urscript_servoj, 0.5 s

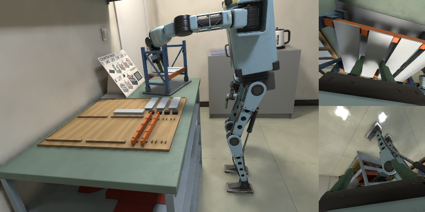R joints -17 8 28 53 64 -60 61, 28 -335 513, 17 52 -83, -77 60 22, 110. L joints 99 13 -108 60 -71 92 25, 505 133 976, -32 10 -94, -32 -95 1, 43. Torso joints 512. Base. Camera 196 1519 1271, 24 -90 -36, -97 -22 -10
servoj([-0.2882, 0.1317, 0.4907, 0.9251, 1.1098, -1.0510, 1.0626]) # right
rq_move(0) # right
servoj([1.7335, 0.2328, -1.8913, 1.0396, -1.2413, 1.6060, 0.4394]) # left
rq_move(155) # left
set_torso([0.512])
set_base([0.000, 0.000, 0.0000])

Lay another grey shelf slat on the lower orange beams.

servoj([1.7270, 0.2292, -1.8935, 1.0332, -1.2449, 1.6019, 0.4369]) # left
rq_move(120) # left
set_base([0.000, 0.000, -0.0001])
